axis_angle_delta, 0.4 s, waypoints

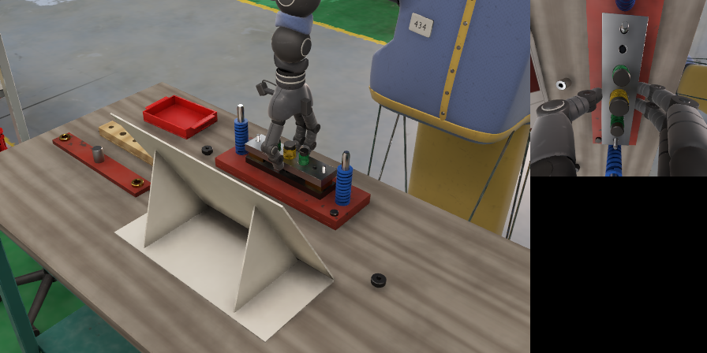R 549 -110 929, 0 -1 -100, -100 -4 1, 49, tips 0 -36 176, 15 36 178, -15 36 178. Camera 1372 626 1651, -58 -57 -58, -70 72 -1

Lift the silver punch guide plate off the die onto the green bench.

position: 0.0 0.0 1.3; rotation: -0.35 -0.93 -0.07 0.2; gripper: 3.5; thumb: 0.0 3.4 -1.3; index: 0.0 -2.8 -0.8; middle: 0.0 -2.9 -0.8
